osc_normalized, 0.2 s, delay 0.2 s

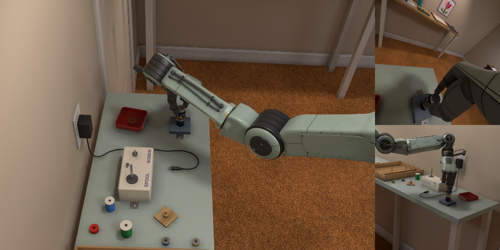R 745 -214 94, 0 0 -100, -26 -97 0, 13, tips 19 34 149, 21 78 150, 8 54 76, -14 50 68. Camera 303 714 1051, 29 -64 -71, -89 -45 5

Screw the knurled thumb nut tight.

[0.005, -0.004, -0.001, 0.000, -0.001, 0.110, 0.71, 0.000, 0.000, 0.000, 0.000, 0.000, 0.000, 0.000, -0.007, 0.038, 0.000, -0.003, 0.038]
